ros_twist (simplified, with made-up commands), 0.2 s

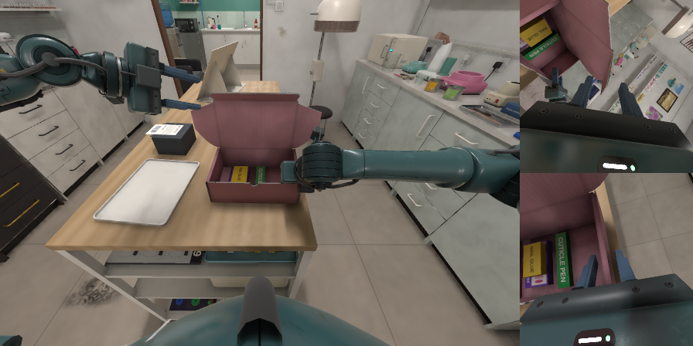R 495 -106 900, 65 -1 -76, -2 -100 0, 33. L 538 146 1116, 56 -74 -38, 53 -4 85, 47. Base. Head 0 41. Camera 114 0 1252, 75 0 -66, 0 -100 0

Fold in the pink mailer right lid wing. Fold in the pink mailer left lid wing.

right_twist: {linear: {x: -0.053, y: -0.014, z: 0.142}, angular: {x: 0.06, y: 0.09, z: -0.11}}
right_gripper: {position: 0.040}
left_twist: {linear: {x: -0.001, y: 0.063, z: 0.006}, angular: {x: 0.19, y: 0.68, z: 0.11}}
left_gripper: {position: 0.044}
cmd_vel: {linear: {x: 0.000, y: 0.000}, angular: {z: 0.00}}
head: {pan: 0.00, tilt: 0.00}
